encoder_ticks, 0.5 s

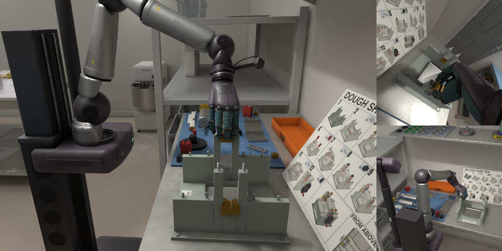R joints -17 17 -27 100 -31 60 92, 494 -141 163, -1 2 -100, 9 -100 -3, 20, tips 15 27 125, 21 63 126, 4 62 125, -13 60 122, -27 59 109. Torso joints 574. Base. Camera 450 -843 439, -9 94 -34, 100 8 -2
1851,2246,1743,3185,1691,2732,3095,20,15,27,125,21,63,126,4,62,125,-13,60,122,-27,59,109,574,0,0,2048

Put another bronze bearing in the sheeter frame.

1884,2304,1752,3226,1731,2634,3101,5,15,43,121,20,55,123,4,59,124,-12,56,120,-27,59,109,574,0,0,2048
